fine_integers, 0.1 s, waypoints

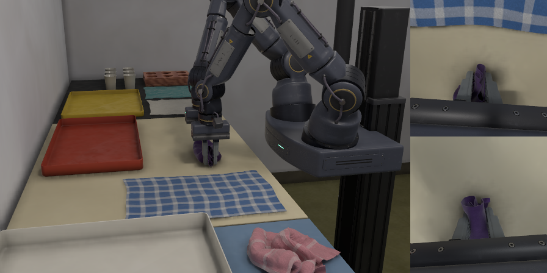R 392 -129 18, 0 0 -100, -100 4 0, 24. L 400 44 17, 0 0 -100, 100 -4 0, 18. Base. Camera 676 1340 528, -19 -93 -31, -98 20 0
39232,-12902,1823,21721,-22694,8,2397,40030,4428,1695,-22680,-21708,-10,1777,0,0,0

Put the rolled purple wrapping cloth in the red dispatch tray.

39232,-12902,2823,21767,-22669,-28,1178,40030,4428,2695,-22718,-21653,62,888,-1,-11,6
